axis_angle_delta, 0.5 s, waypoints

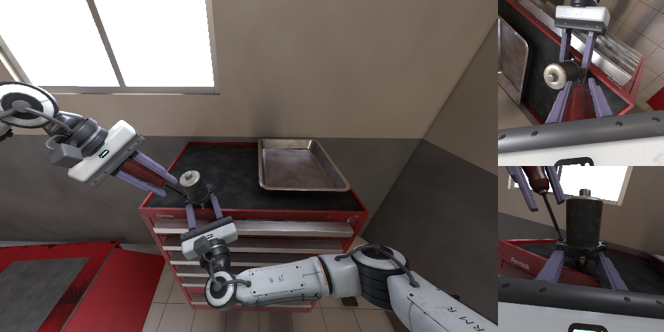R 530 162 31, 90 40 15, 39 -91 10, 55. L 482 224 108, 30 -44 -85, -56 64 -53, 32. Camera 158 2 389, 83 2 -56, 2 -100 0

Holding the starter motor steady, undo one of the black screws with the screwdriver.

right position: -0.1 0.2 0.5; rotation: 0.94 -0.16 0.30 1.3; gripper: 4.5
left position: 0.0 0.0 -0.6; rotation: -0.28 0.44 0.85 65.5; gripper: 0.1
